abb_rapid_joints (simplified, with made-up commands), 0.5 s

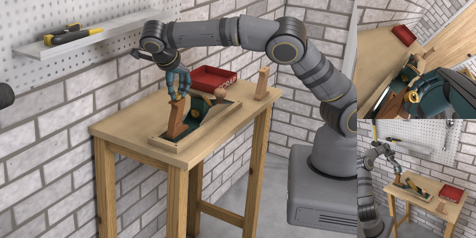R joints -29 38 -35 67 -12 97 116, 502 -33 142, 0 0 -100, -48 -88 0, 18, tips 13 24 104, 20 55 105, 5 54 104. Torso joints 442. Base. Camera 247 1173 669, 18 -88 -44, -98 -22 3
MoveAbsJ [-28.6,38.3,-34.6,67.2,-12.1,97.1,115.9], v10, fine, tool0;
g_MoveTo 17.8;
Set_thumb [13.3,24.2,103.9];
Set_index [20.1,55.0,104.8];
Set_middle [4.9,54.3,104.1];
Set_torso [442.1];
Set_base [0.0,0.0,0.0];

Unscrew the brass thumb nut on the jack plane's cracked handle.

MoveAbsJ [-34.6,8.0,-30.7,105.3,-33.6,50.5,73.3], v400, fine, tool0;
g_MoveTo 2.8;
Set_thumb [13.7,36.2,100.2];
Set_index [19.6,49.8,103.2];
Set_middle [4.9,50.3,102.6];
